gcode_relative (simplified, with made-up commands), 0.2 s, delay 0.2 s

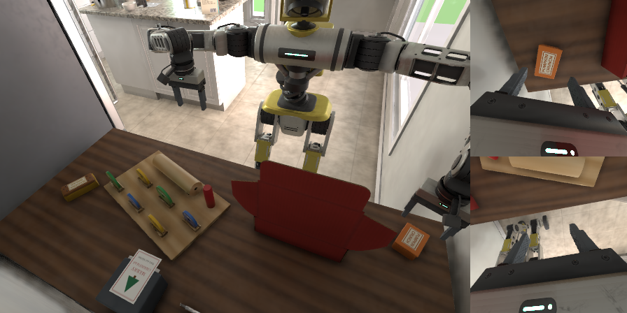R 310 -300 1053, 0 0 -100, 0 -100 0, 80. L 445 429 917, 0 0 -100, -43 -90 0, 81. Base. Camera 914 131 1519, -64 -30 -71, -37 93 -6

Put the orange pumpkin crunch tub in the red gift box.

T2 G91 G1 X0.4 Y2.6 Z-29.7 A0.0 B0.0 C0.2 S74.0
